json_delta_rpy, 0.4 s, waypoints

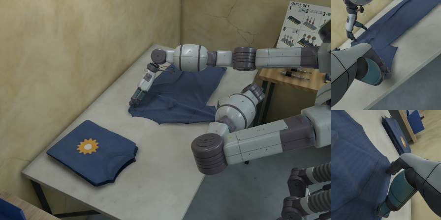R 1023 5 823, 38 4 -93, -2 100 3, 114, tips 22 -9 152, 30 122 156, 6 130 155. L 535 -24 836, 0 0 -100, -98 18 0, 0, tips 18 -65 149, 31 -60 154, 4 -63 155. Base. Camera 253 1228 1989, 34 -67 -66, -90 -44 -1

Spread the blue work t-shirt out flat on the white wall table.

{"right": {"position": {"x": 0.6, "y": -0.4, "z": -1.5}, "rotation": {"roll": 0.0, "pitch": 0.0, "yaw": 0.1}, "grip": 0.95, "thumb": {"thumb_x": 0.0, "thumb_y": -0.1, "thumb_z": -1.0}, "index": {"index_x": 0.0, "index_y": -1.5, "index_z": 0.5}, "middle": {"middle_x": 0.0, "middle_y": 0.1, "middle_z": 0.0}}, "left": {"position": {"x": 2.2, "y": 0.1, "z": 0.0}, "rotation": {"roll": 0.0, "pitch": 0.1, "yaw": 0.0}, "thumb": {"thumb_x": 6.6, "thumb_y": -16.2, "thumb_z": -8.0}, "index": {"index_x": -1.8, "index_y": 15.5, "index_z": -7.3}, "middle": {"middle_x": 2.7, "middle_y": 12.0, "middle_z": -5.1}}, "base": {"forward": 0.1, "left": 0.0, "turn_left": 0.0}}
